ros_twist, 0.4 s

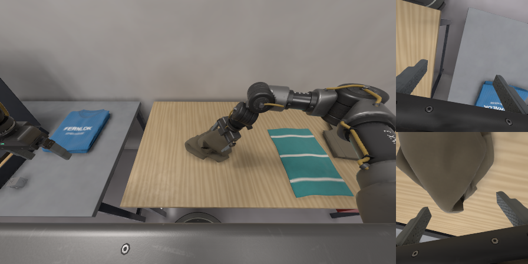R 502 -103 959, 10 34 -94, -90 -36 -23, 110. L 325 480 1121, 0 0 -100, 0 100 0, 110. Base. Head 0 52. Camera 125 0 1498, 62 0 -79, 0 -100 0

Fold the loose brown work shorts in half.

right_twist: {linear: {x: -0.008, y: -0.100, z: -0.054}, angular: {x: 0.07, y: 0.30, z: -1.13}}
right_gripper: {position: 0.110}
left_twist: {linear: {x: 0.000, y: 0.000, z: 0.000}, angular: {x: 0.00, y: 0.00, z: 0.00}}
left_gripper: {position: 0.110}
cmd_vel: {linear: {x: 0.000, y: 0.000}, angular: {z: 0.000}}
head: {pan: 0.00, tilt: 0.00}
